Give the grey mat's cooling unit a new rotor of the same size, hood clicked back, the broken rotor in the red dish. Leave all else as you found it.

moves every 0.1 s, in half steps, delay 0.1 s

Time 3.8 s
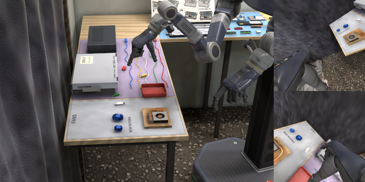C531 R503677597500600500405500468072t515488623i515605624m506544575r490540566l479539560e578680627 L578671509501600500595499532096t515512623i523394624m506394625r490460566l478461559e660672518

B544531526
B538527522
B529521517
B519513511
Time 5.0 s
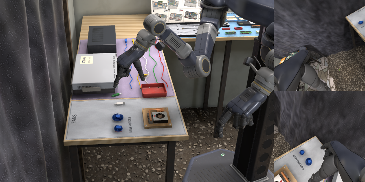C531 R492677559500600501409500459072t515488623i515606624m506544575r490540566l479539560e563680596 L575671478501600500591499541096t515512623i523394624m506394625r490460566l478461559e655672496

hold
hold
R506502513500498500500t500503501i500497501 L494502510500506500500t500497501i500506501m500503500
R514508529500496500500t500511501i500489501 L488506521500514500500t500489501i500515501m500512500
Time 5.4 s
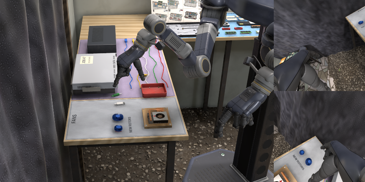C531 R492677559500600500409500459072t515488623i515606624m506544575r490540566l479539560e563680596 L575671478500600500591500541096t515512623i523394624m506394625r490460566l478461559e655672496

R523514548500494500500t500511501i500489501 L478510538500526500500t500488501i501514501m500512500
R533518563500492500500t500513500i500487500 L469514554500536500500t500488500i501504500m500512500
R538520570500492500500t500511500i500487500 L460518565500546500500t500496500i500503500m500505500
R538520570500490500500t500511500i500494500 L456520569500550500500i500501500m500501500e464512495
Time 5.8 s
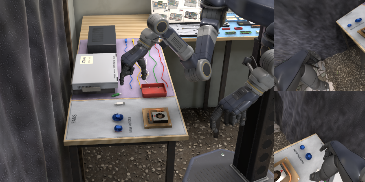C531 R496680569500600500411500455053t515500624i515593625m506544575r490540566l479539560e565687599 L570674486501600500597499523077t515500624i524409626m506407625r490460566l478461559e652674496

R536520569501490498500i500494500 L455520571499550502500t500490501i499507500m500504500r500499498l501500499e464510495
R535522571501492498500t500505500i500494500r500500499 L455522571499550502500t500497500i500501500m500502500r500499500l501500500e458512497
R535522571500492500500t501519498i501479498m500500497r500500497l500501498 L455522571500550500500t500488500i500504500m500506500r500500499l500500499e452510495
R535520571500490500500t500505500i500494500m500500499r500500499l501500500 L456520572502550501500t500503499i500498500m500499500r500500501l500500501e449506496
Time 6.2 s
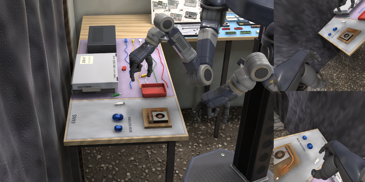C531 R504685584500600500414500449037t515511624i516582625m506544575r490540566l479539560e568696605 L560679501500600499599500484066t515493625i523413626m506411625r490460565l479461559e643677495

R536520569501490498500t499496500i499506500r500500501 L456520572502552501500
R536520567501492498500t499490501m500500502l500500501e518518513 L455522571500552500500
R526516552501494498500m500500501e524504495 L455522571500550500500t500503500
R518510533501496498500e521494487 L456520572500550500500
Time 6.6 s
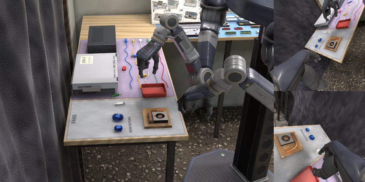C531 R512689599499600500418500443033t515513624i515580625m506544574r490540566l479539559e572702610 L549684516501600500585499447069t515495624i523411626m506410625r490460566l479461560e631678494

R509504517e513494489 L456520569501550503500
R503500506 L455522571501550503500
R501498503500500500500 L455522571500550500500
L455520571500550500500
